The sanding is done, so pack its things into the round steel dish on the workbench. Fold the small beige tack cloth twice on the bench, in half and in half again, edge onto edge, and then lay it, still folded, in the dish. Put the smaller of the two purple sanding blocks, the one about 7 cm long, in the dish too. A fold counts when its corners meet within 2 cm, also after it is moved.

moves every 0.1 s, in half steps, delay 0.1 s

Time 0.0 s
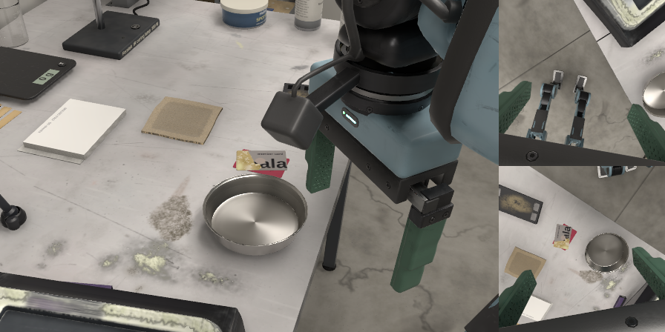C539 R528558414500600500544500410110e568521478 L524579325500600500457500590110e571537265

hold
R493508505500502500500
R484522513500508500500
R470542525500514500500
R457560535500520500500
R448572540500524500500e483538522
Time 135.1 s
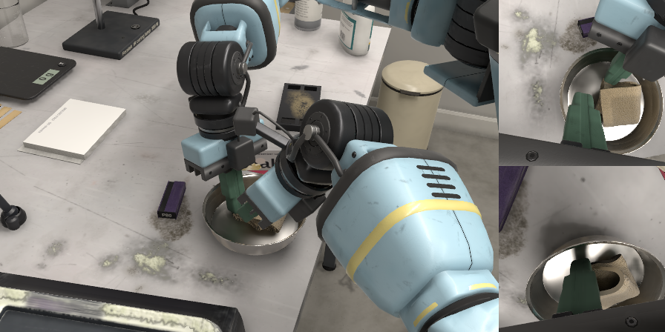C539 R497637393514598484576500565000e520574471 L501623376454582536562500579000e555586284

R502456497506496499500 L549454424e525480420
R503454492511490496510 L551454423e529480421
R504468485518486494508 L551454423e534480422
R508486481525482491510 L551456423e537482427
R509496479527480491500 L549456424e541480428
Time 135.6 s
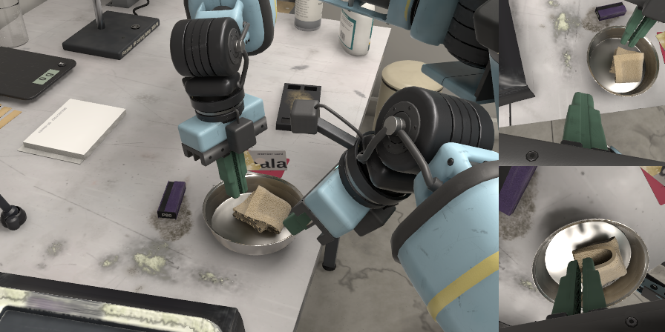C539 R498627391517598492572493569006e516570467 L516607354454582535561500579000e562580263

R508498481527480491505 L549456424
R508498481527482491500 L548456426
R508496481526482490504 L545460433
R508496481526480490500 L534470448
R506498482527480491503 L523480465
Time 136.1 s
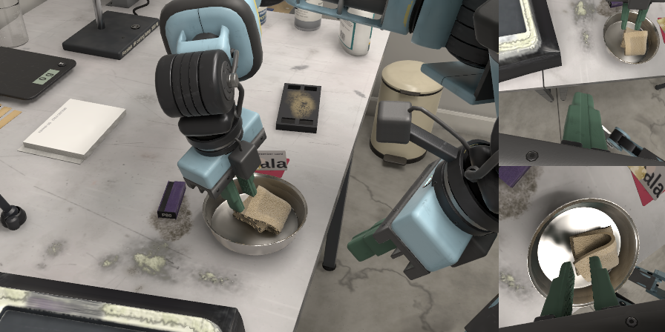C539 R500626385525595521556468576019e505567448 L529595334454582535561500579000e575575245

R505502484527480491500e479486427 L511490483
R503506487525480491500e485476432 L504496495
R502512494522482492500e490476441 L500500500
R502518501521486493500e494482449
hold
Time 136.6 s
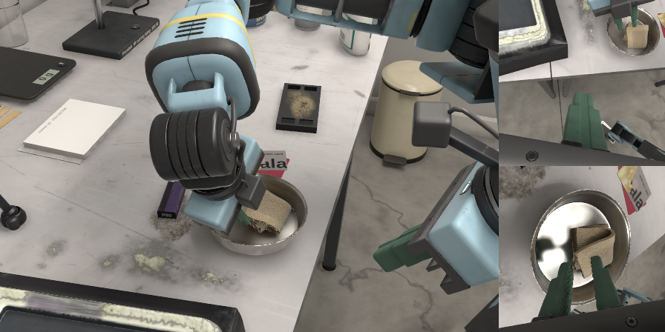C539 R502627381526584548538446575022e500563429 L532592329455582535561500579000e579574241

R500504500503498500500
hold
hold
R505508504500496500500
R509514507500492500500
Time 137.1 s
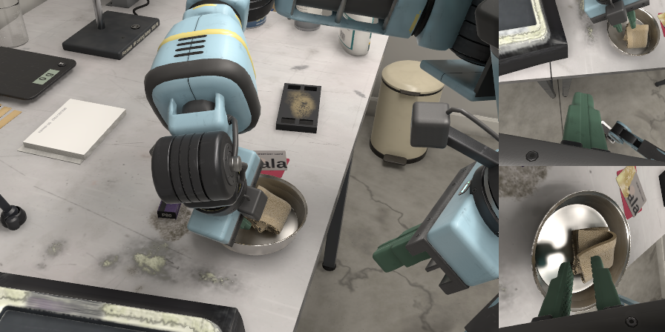C539 R502629381525581553535441573022e500562425 L532592329455582535561500579000e579573241

R510514513500492500500
R509508515
R509504515
R507500513
R504500508
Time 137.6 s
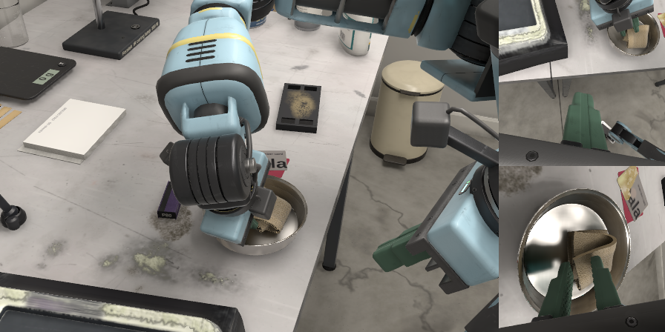C539 R504632385523581554531441574022e500563427 L532592329455582535561500579000e579573241

R502500504
hold
R500500500500500500490
hold
hold
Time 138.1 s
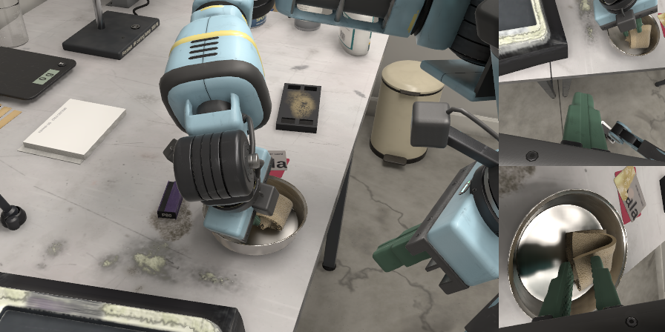C539 R505632386523581554532441574015e500563429 L532592329455582535561500579000e579573241

hold
R500498500500500500494
R500498500500500500494
hold
hold
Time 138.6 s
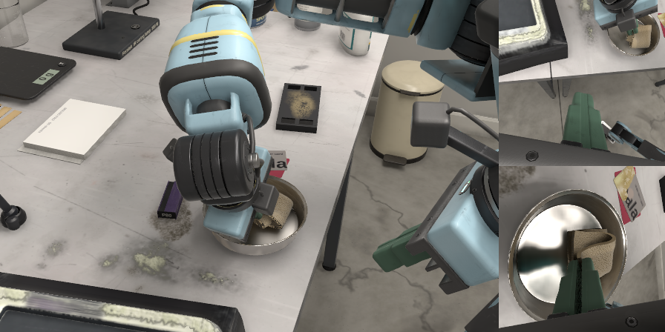C539 R505631386523581554532441574003e500563429 L532592329455582535561500579000e579573241

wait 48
R500498500497500500500
R500488500490498503500
R500476503482498506500
R502466504476500511500
R503460502473502512500
R504452501471500510500
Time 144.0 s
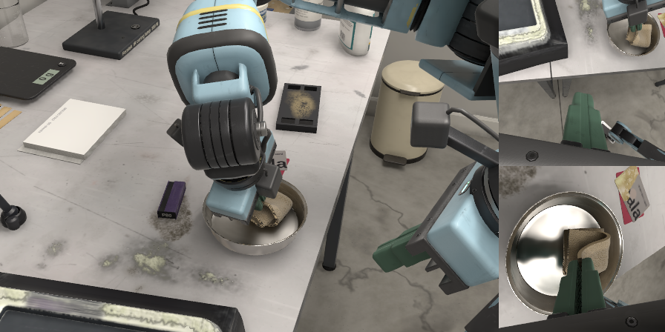C539 R505627386518588544534452581003e502560437 L532592329455582535561500579000e579573241

R506446499471500510500
R507442501474500510500
R506440502474500510500
R502438501477500510500e530482546
R499436502481500508500e527480537
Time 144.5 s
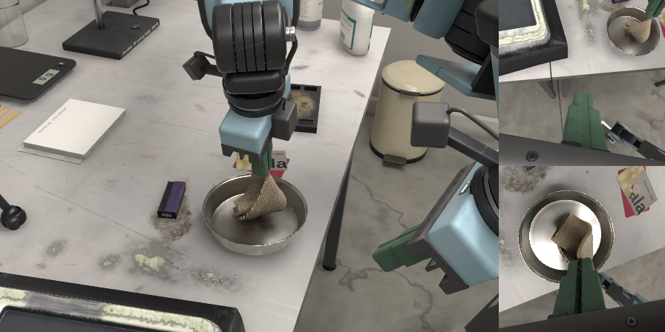C539 R506612387508598519537479590003e510556453 L532592329455582535561500579000e579573241

R497434500482500506500
R494434501482500506495
R496444502486500504500
R496456502492500504500
R497478500496500502500
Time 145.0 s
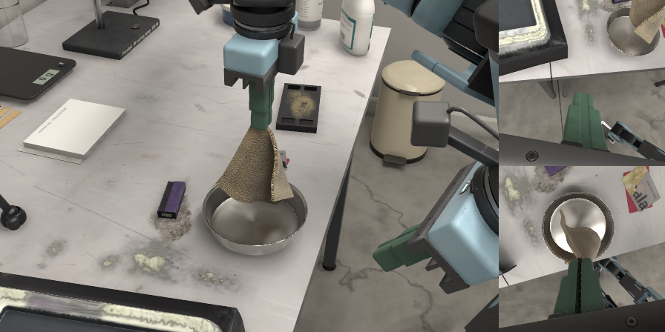C539 R506595387501600503538497592002e516552461 L532592329455582535561500579000e579574241

R498494499
hold
R500500500
hold
hold
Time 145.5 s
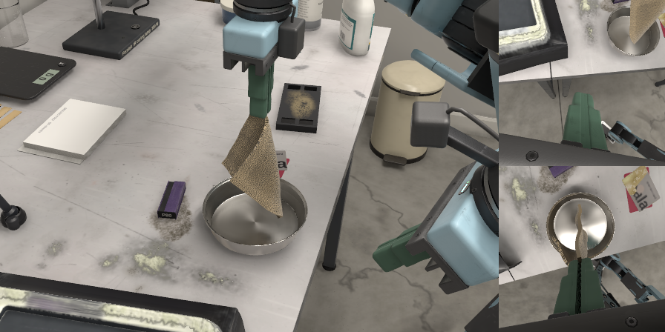C539 R505591387500600500538499592002e516552462 L532592329455582535561500579000e579574241

R500500500499500502500
hold
hold
hold
hold
